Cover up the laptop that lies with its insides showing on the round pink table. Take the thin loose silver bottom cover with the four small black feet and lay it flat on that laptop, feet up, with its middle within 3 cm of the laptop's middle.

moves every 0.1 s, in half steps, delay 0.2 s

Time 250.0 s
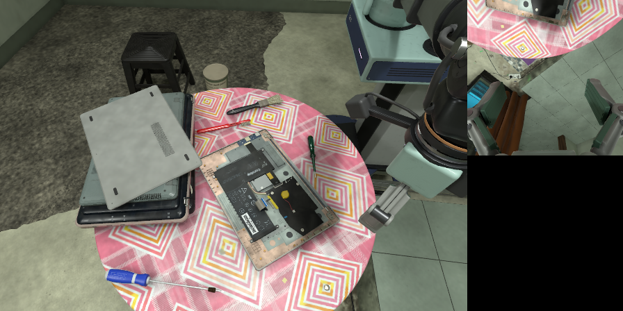C556 R551590290501600499572500569096e560540312

hold
R486506510501496506500
R465516527504490515493
R438530547510480528500
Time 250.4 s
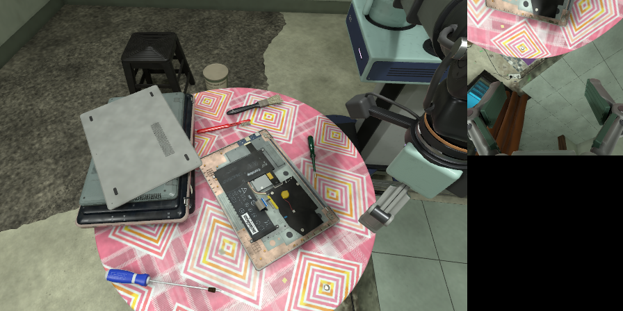C556 R551590290501600499572500569096e560540312

R413544565516470537482
R399554575523462544500
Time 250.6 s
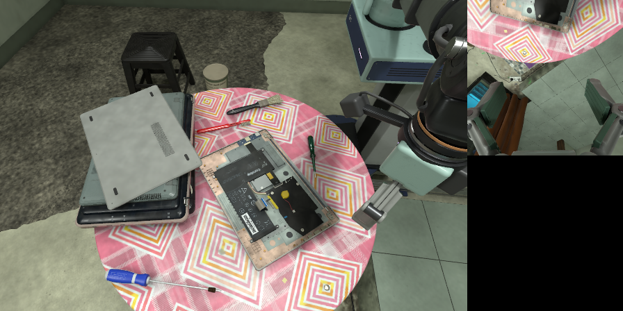C556 R549591291498600499571502571096e560541314

R394562578531458548487
R399562575537454546500
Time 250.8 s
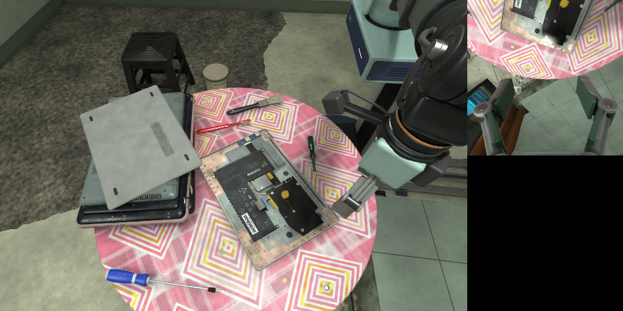C556 R541595297485599504563506578078e559544317

R405562572544454543487
R413560565548454540500
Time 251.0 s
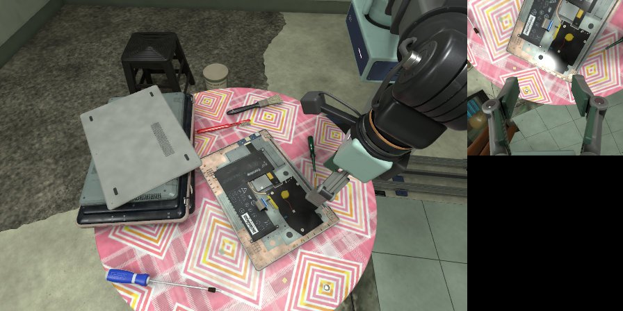C556 R532601304471595510551507585066e558550320

R419560560553454537490
R427556553555454533500
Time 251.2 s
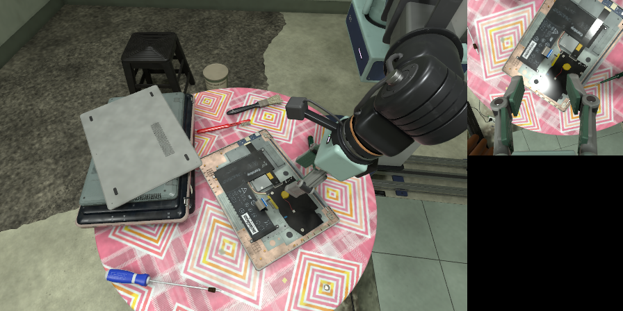C556 R524606310458589516539501592054e558557323

R432554548558456530493
R438550543561458526500
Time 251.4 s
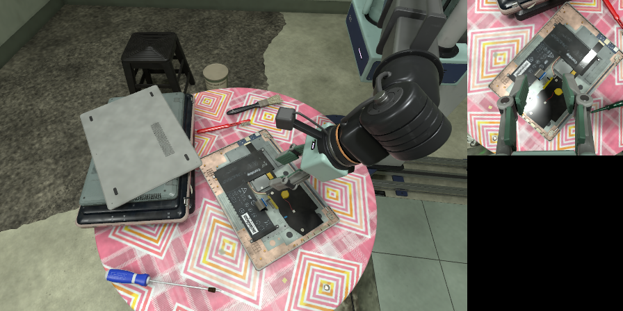C556 R517611315447581523527490596045e558565324

R443550539563460524500
R448548536566460521497
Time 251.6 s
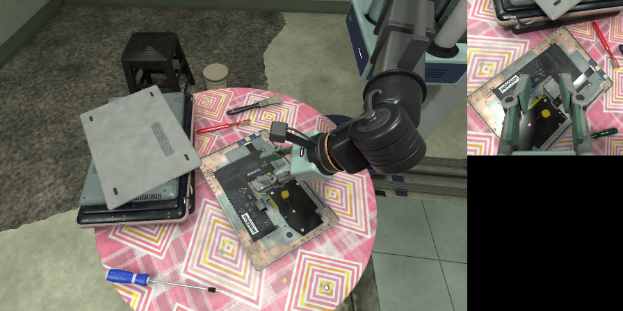C556 R511615319437572528516476596038e558574325

R452544533566462519500
R455542527566464519500
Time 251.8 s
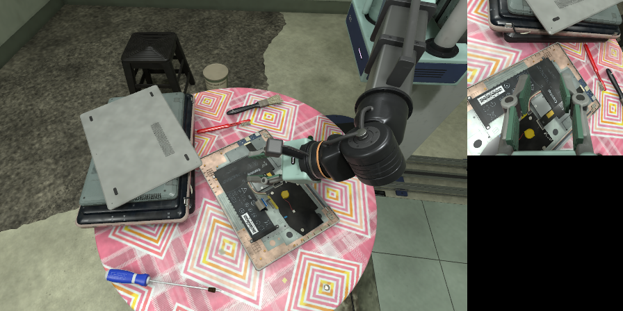C556 R506620322429562533507459591035e558582326

R459538526568466517500
R460536522568468515500
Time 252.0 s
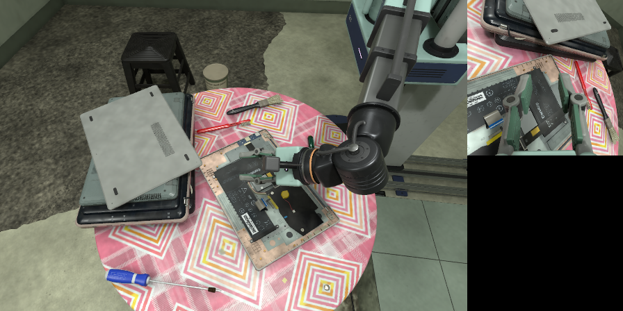C556 R502623325422551536500443582035e558591327

R462534522571470513500
R465530519571472513500
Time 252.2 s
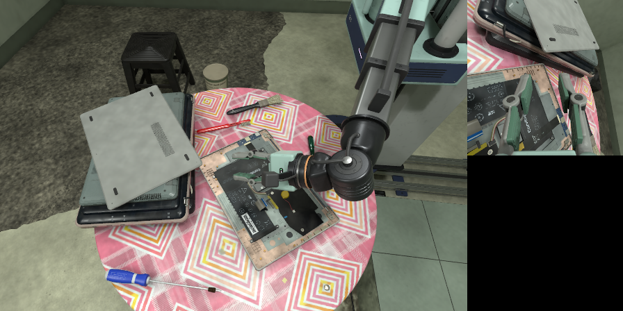C556 R499626327416540537496428569035e558599328

R467528517571472513500
R471524514569474513500
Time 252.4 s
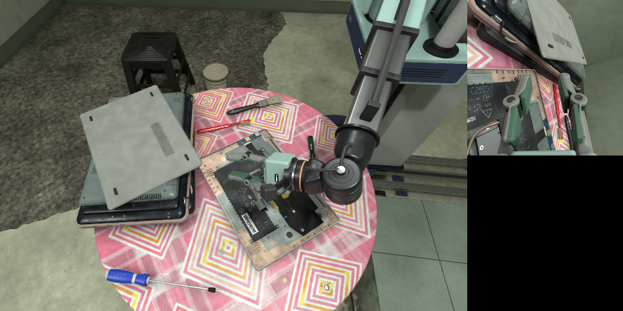C556 R495629329411529536494415552035e557607330

R474520512567478513500
R476516508557484511500
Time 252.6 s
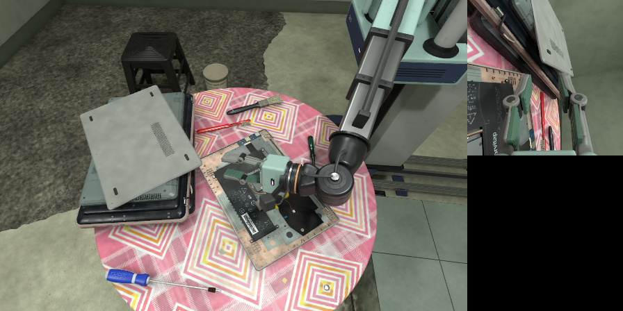C556 R492632331407518533494406533035e556614332

R476514508541490507500
R481510507526494504500
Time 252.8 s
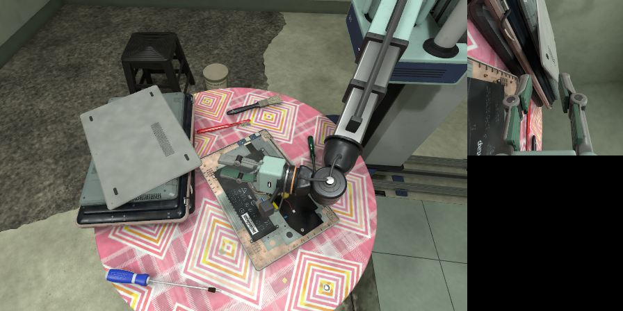C556 R490633331405508530496401513035e556621335

hold
hold
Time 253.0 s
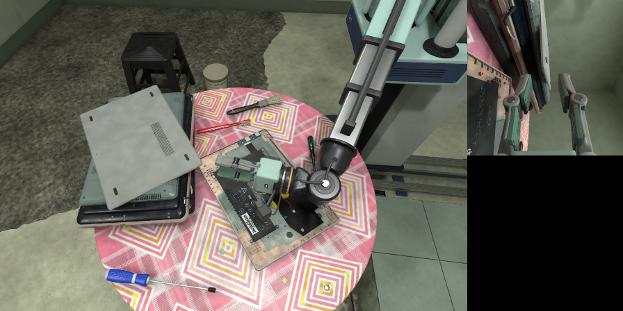C556 R488634332404503528498400501035e555625337

hold
R496500501
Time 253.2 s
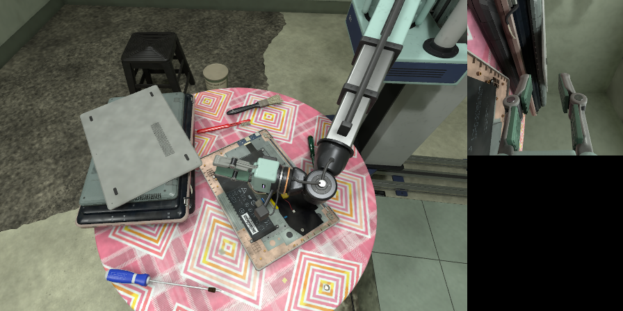C556 R487635332404501527498400498035e554627338

R479502505
R456502509
R441502513
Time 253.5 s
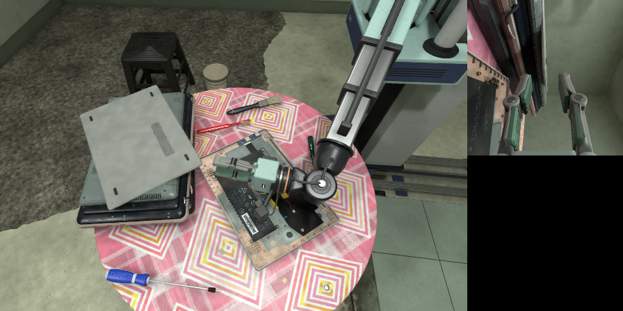C556 R487635333404501527498400498035e554627338

R437502514
R445500513
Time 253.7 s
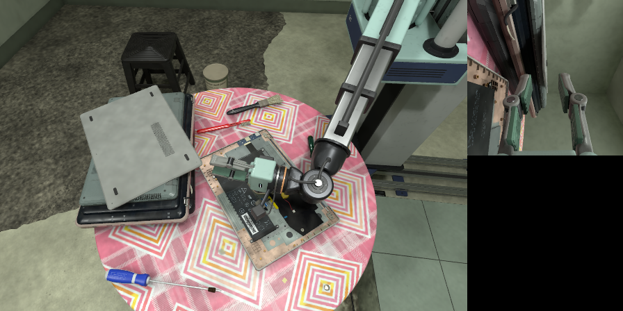C556 R484635333404501527498400498035e551627338

R458500511500500498500
R474500508
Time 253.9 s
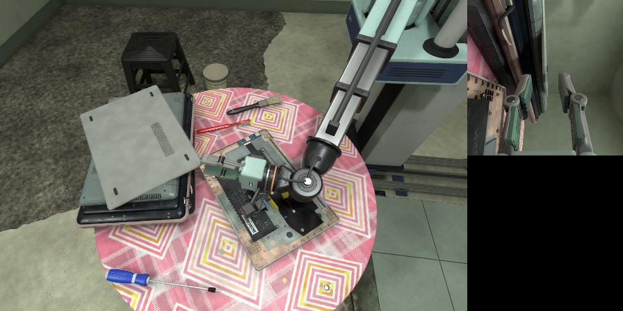C556 R479635334404501527498400498035e546627339

R487500504
hold
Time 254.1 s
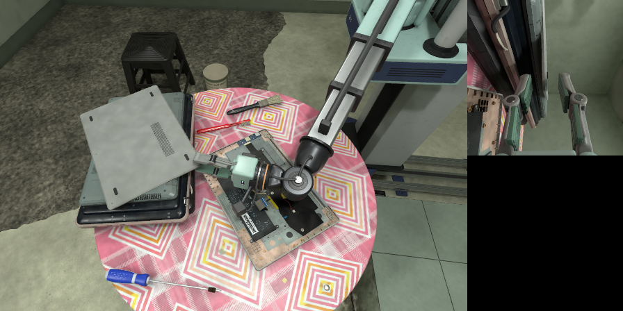C556 R475635335404501527498400498035e543627340

R498500500500500500465
R500500500
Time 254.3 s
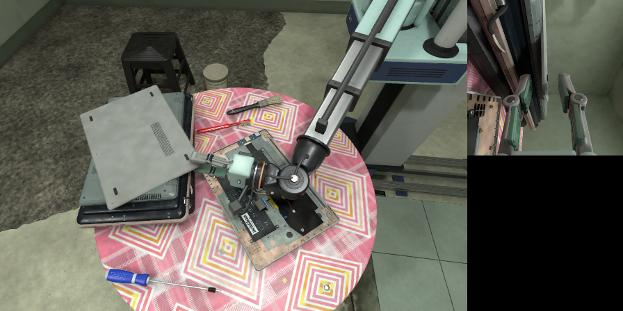C556 R473635336404502527497400498035e541627340

hold
hold
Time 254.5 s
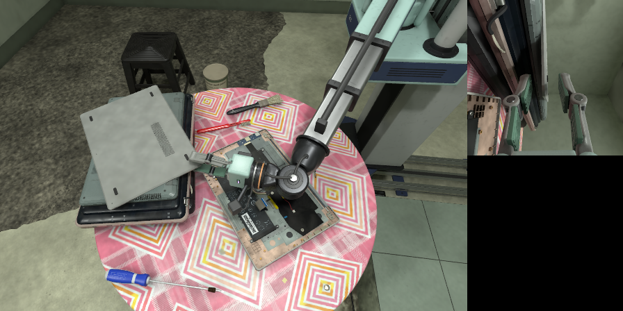C556 R473635336404502527497400498035e541627340

hold
hold
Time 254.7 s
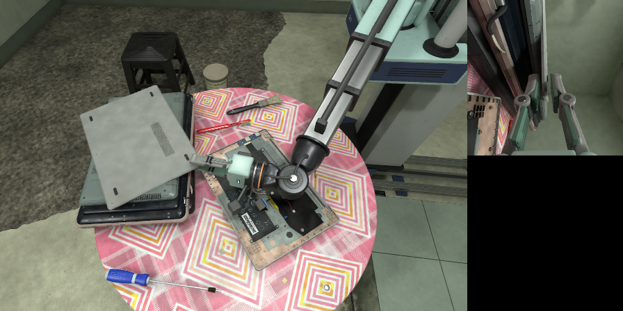C556 R473635336404502527497400498004e541627340

hold
hold
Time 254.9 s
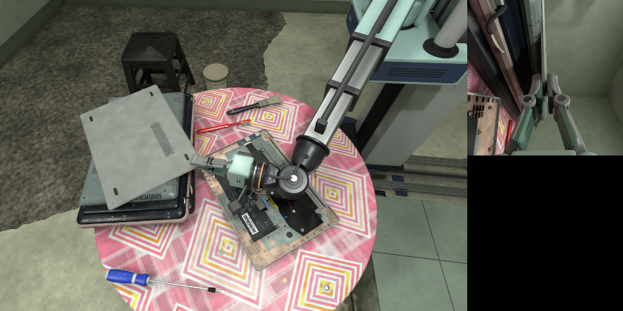C556 R473635336404501527498400498004e541627340

R502484500
R502466498
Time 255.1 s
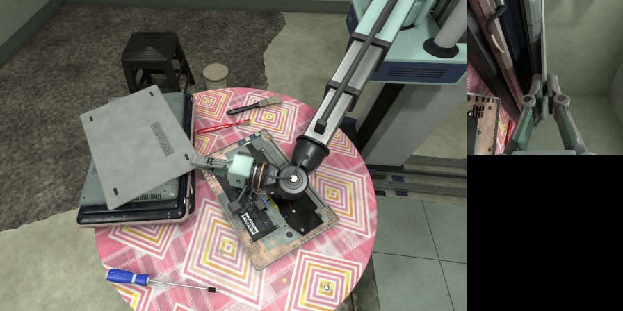C556 R473635336404501527498400497004e541627340

R509446497
R515436494
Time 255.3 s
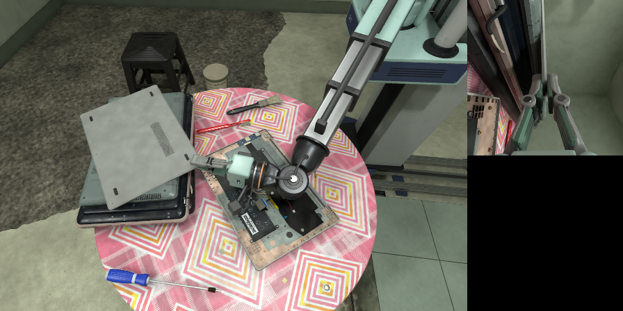C556 R473635336404501527498400497004e541627340

R526442492
R530456491
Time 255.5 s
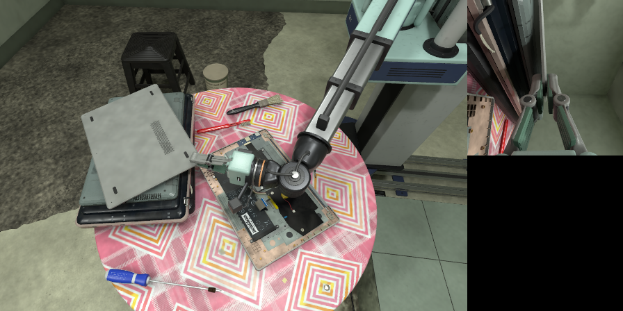C556 R474631336404503527497400498004e542623340

R524474492
hold
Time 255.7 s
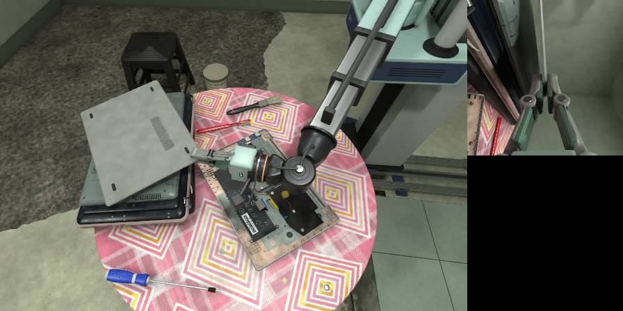C556 R475625335404503527496400498004e543618340

hold
hold
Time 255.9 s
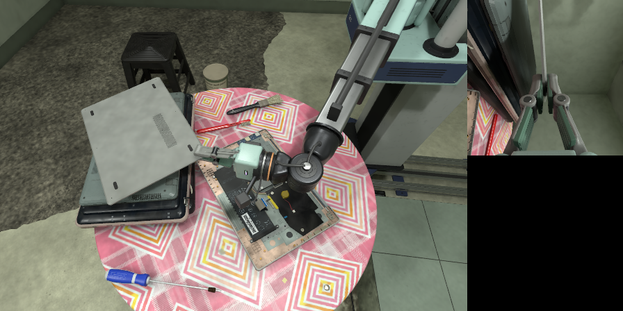C556 R478623334404503527497400498004e546616339

R528498490
R558500481
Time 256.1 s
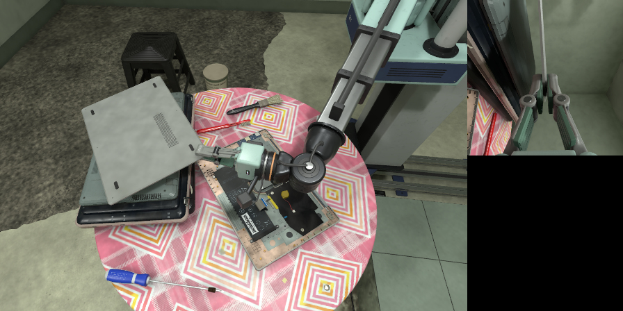C556 R478622334404503527497400498004e546615339

R590500468501500504500
R610500461
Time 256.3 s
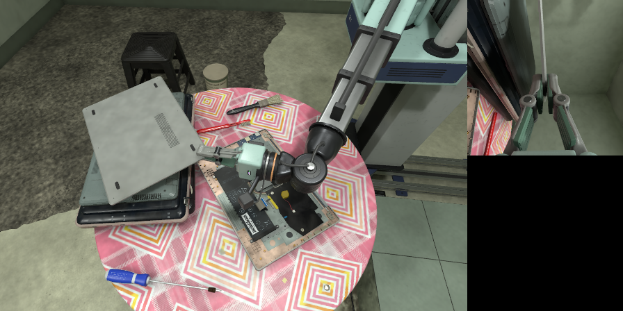C556 R480622333404503527497400498004e547615339

R620498457
R624498457
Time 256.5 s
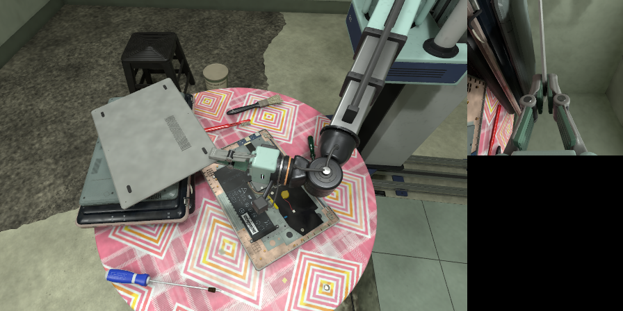C556 R486622331404502527497400498004e553616337

R624500457
R625500455500500502500
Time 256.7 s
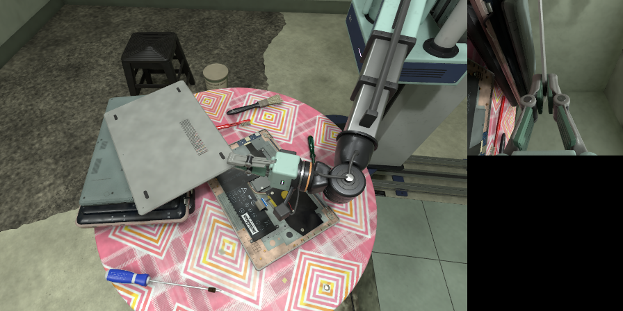C556 R499622327404501528498400498004e561616334

R625500455498500502500
R625500455495500503500
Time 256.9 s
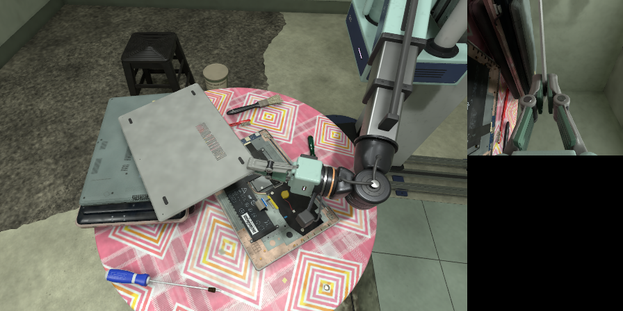C556 R509622323404501528498400498004e570616331

R625500455495500503500
R625500455493500505500
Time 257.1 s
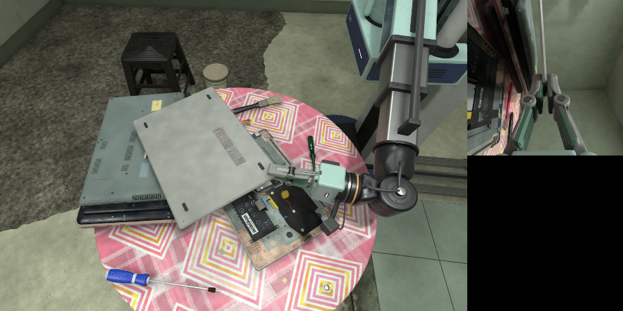C556 R517622320404502528498400499004e579616328

R625500455493500505500
R622506457493500505500
